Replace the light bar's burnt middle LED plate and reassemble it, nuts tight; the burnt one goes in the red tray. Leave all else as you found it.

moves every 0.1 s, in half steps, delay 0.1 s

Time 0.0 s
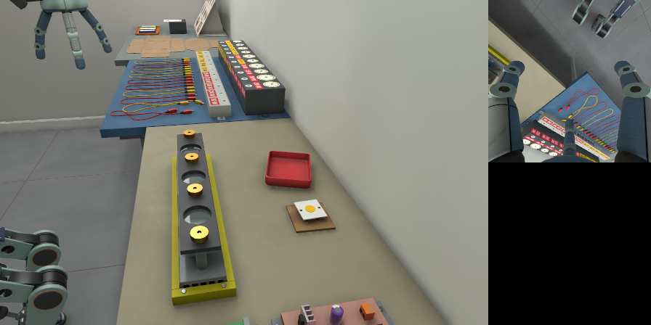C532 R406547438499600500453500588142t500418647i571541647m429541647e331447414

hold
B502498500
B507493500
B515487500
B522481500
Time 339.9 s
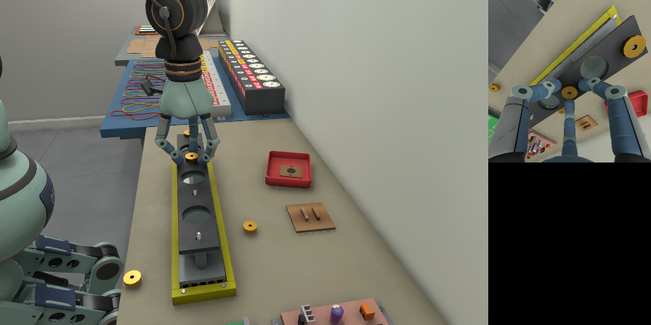C532 R474580384500600501575499566033t500476646i521512646m479512646e414456397

R500500500498380501500
R500500500497380499500
R500500500500380500500
R500500500500382500500
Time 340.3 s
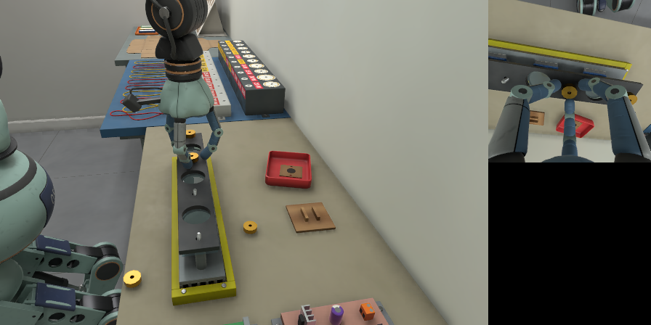C532 R474580384500600501494499600033t500476646i521512646m479512646e414456397

R500500500498384501500t500505500i496498500m503498500
R500500500498382501500
R500500500500388500500t500505500m503498500
R500500500500432500500t500505500i496498500m504498500
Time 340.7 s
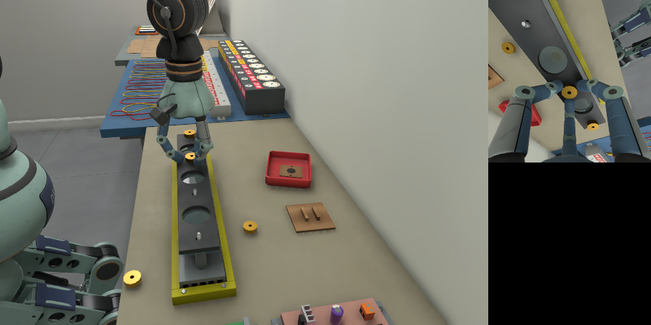C532 R474580384499600501421499561025t500480647i518510646m482510646e414456397

R500500500499482498500t500499500i496498500
R500500500500546500500t500499500i496498500m504498500
R500500500502594499500t500502499i499500499m501499499
R500500500502616499500t500512496i490495495m509494495
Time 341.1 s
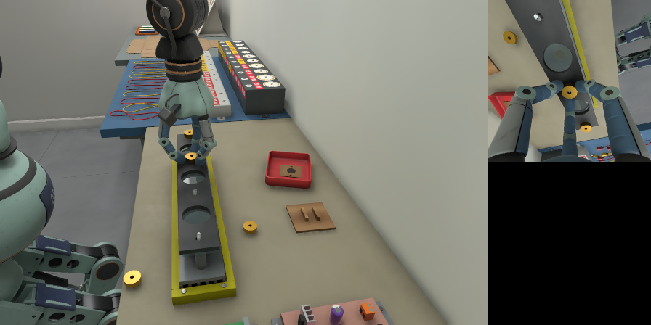C532 R474580384500600500431499572023t500480647i516509647m484510647e414456397

R500500500500618500500t500519492i480489488m519488488
R500500500500618500500t500523488i474486482m525485482
R499500503502620499500t500521488i475486483m525485483
R499498503502618499500m524486484
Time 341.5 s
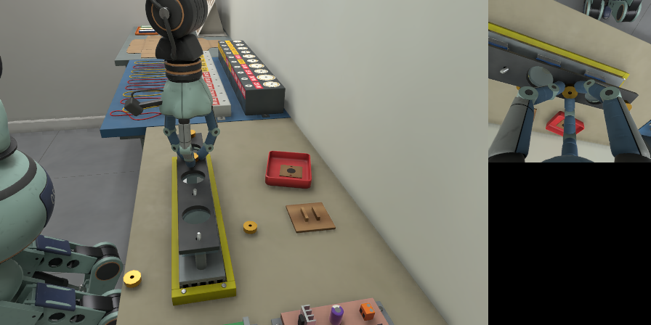C532 R475580384501600500523500597018t500483646i515509646m485508645e414456397

R501498502503618501500m525488484
R501498502503620501500t500520489
R501498502500618500500
R501498502500618500500
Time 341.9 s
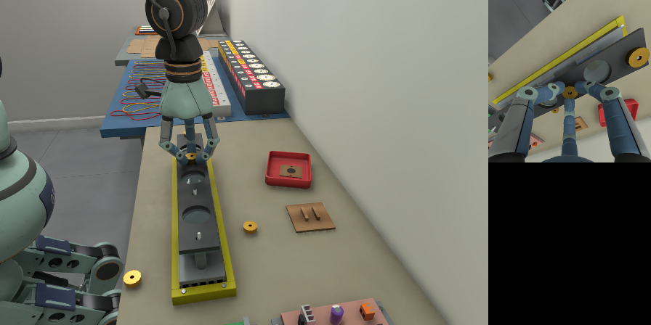C532 R474580384500600500590500544018t500483646i515509646m485508645e414456397

R501498502502620499500
R501498502502618499500
R501498502502618499500
R501498502502616499500i476485483m525489484
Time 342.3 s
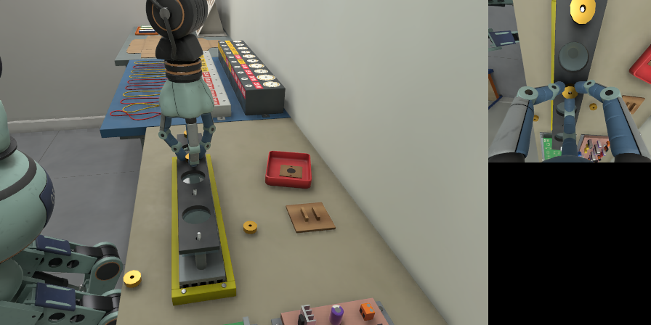C532 R474580384500600500590500457018t500483646i515509646m485508645e414456397

R501498502500618500500
R501498502500618500500
R503498501499618498500
R502498499501618497500
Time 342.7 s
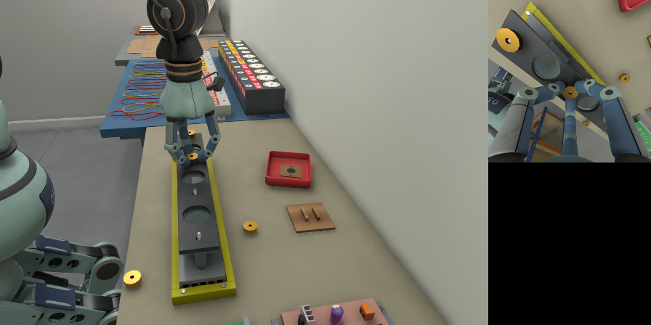C532 R474580384500600500534500406018t500483646i516508646m486510645e414456397

R502498499502616499500i474488483m523486484
R500498500500620500500i473492483m521483484
R500498500500618500500
R499498498502620499500i472493484m520481485
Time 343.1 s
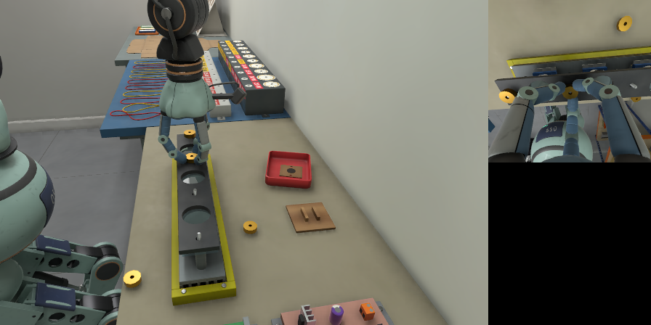C532 R475580384500600500439500421018t500484646i517505645m488513645e414456397

R499498498502618499500t500515492i478495488m516486489
R500498500500620500500t500505498i492498497m506495497
R498498501500610500500t500499500i501500500m500501500
R498498501500570500500t500497500i503501500m498502500
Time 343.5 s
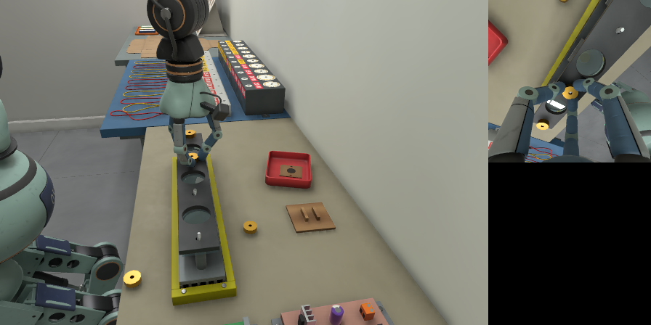C532 R475580384500600500400500496020t500483646i518505646m488514645e414456397

Rt500496500i503503500m496502500
R500500500500504500500t500494500i503506500m492500500
R500500500i502507500m493499501
Rm495498501
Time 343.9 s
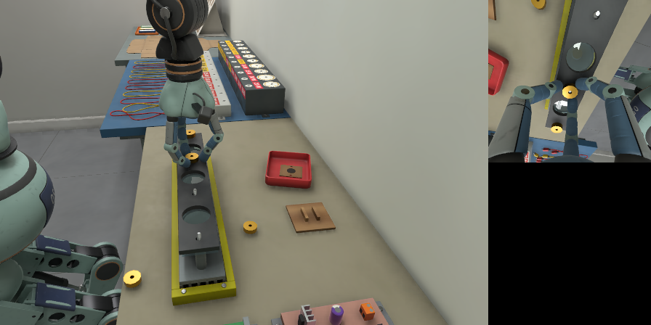C532 R475580384500600500400500507031t500477646i521510646m482514646e414456397

Ri500502501
R500500500500492500500
R500500500498452501500m499499500
R500500500498410501500
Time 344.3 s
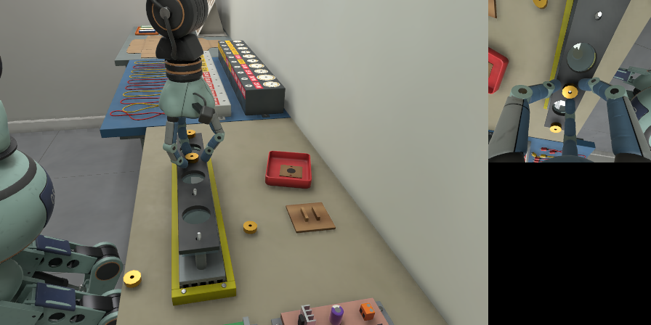C532 R475580384500600500400500492033t500476646i522512647m479513646e414456397

R500500500498388501500i500501500
R500500500500386500500
R500500500500386500500
R500500500498384501500
